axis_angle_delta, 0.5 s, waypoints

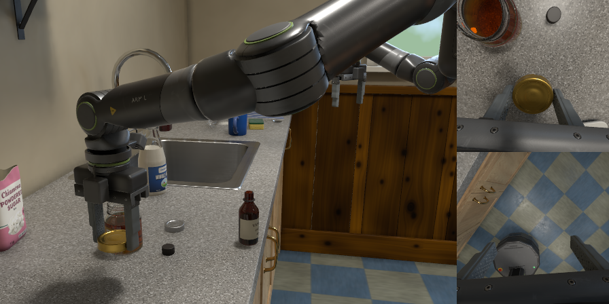R 641 -234 188, 0 0 -100, 0 -100 0, 110. L 337 685 80, 0 0 -100, -86 -51 1, 58. Camera -294 897 401, 79 -55 -26, -57 -82 0

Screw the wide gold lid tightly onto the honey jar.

right position: 0.0 0.0 0.1; rotation: 0.67 -0.74 0.08 0.1
left position: 6.3 0.3 5.2; rotation: 0.01 0.00 1.00 44.5; gripper: 4.8
